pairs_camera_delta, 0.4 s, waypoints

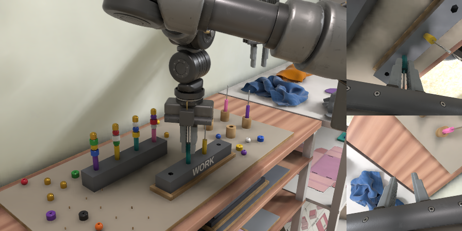R 298 -182 1284, 0 92 38, -97 9 -22, 30. L 38 79 901, 0 92 38, 98 7 -18, 10. Base. Camera 521, 0 -92 -39

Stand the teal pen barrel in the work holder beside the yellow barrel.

R: position x=+0 y=+0 z=+0 | L: position x=+0 y=+13 z=+5 rotation rx=+0.1 ry=+0.0 rz=+0.0 grip=-3 | base forward=+0 left=+0 turn_left=+0.0
